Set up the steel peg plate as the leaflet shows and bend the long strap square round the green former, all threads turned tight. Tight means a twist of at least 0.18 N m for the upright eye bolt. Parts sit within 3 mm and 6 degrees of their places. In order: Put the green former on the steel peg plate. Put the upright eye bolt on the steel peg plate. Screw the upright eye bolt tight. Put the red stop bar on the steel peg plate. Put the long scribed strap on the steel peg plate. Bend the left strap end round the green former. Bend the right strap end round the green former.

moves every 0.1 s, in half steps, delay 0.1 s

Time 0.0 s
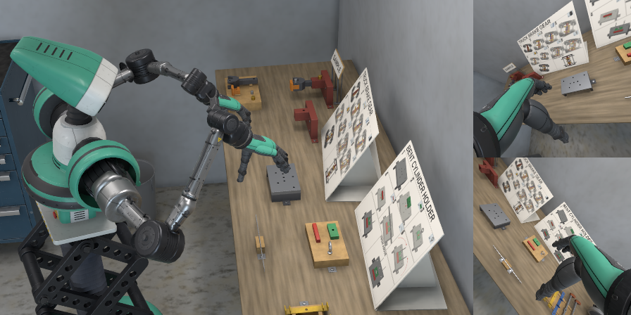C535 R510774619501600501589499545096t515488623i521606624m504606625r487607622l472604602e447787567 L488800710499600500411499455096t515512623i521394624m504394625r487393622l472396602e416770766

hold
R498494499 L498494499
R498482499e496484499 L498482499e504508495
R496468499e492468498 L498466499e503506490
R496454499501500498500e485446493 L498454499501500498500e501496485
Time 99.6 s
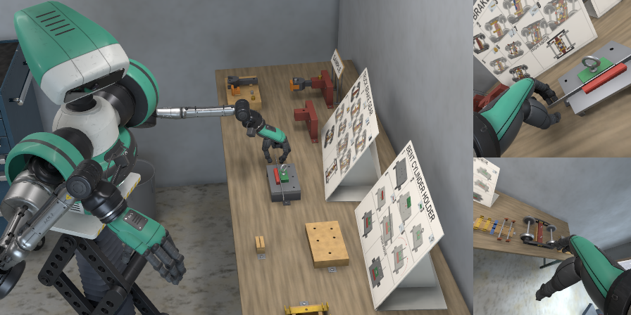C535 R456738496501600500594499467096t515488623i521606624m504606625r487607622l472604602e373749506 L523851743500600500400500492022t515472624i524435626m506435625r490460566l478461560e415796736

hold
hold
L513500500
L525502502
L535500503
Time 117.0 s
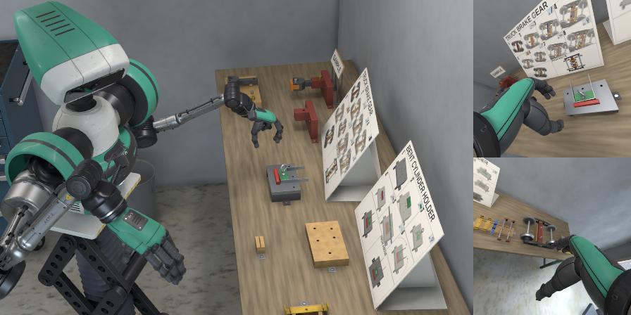C535 R456738496501600500594499467096t515488623i521606624m504606625r487607622l472604602e373749506 L512821728500600500407500464056t515489624i524418625m506417625r490460566l479461560e411805725

L464490520500524500500
hold
L495500503499504502500
hold
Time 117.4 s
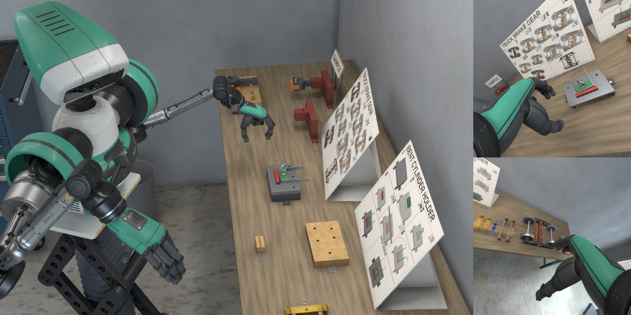C535 R456738496501600500594499467096t515488623i521606624m504606625r487607622l472604602e373749506 L508820730501600500403501474056t515489624i524418625m506417625r490460566l479461560e406804726

hold
hold
hold
hold
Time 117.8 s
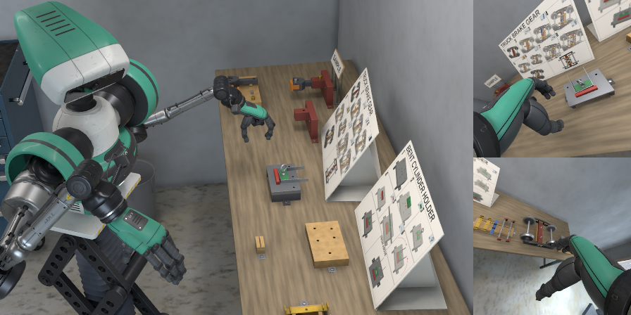C535 R456738496501600500594499467096t515488623i521606624m504606625r487607622l472604602e373749506 L508820730500600500403500474056t515489624i524418625m506417625r490460566l479461560e406804726

hold
hold
hold
hold
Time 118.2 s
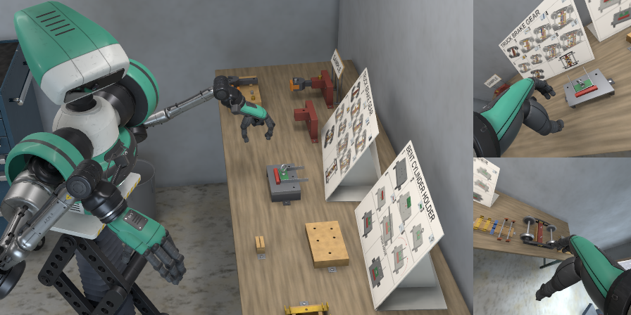C535 R456738496501600500594499467096t515488623i521606624m504606625r487607622l472604602e373749506 L508820730500600500403500474056t515489624i524418625m506417625r490460566l479461560e406804726

done
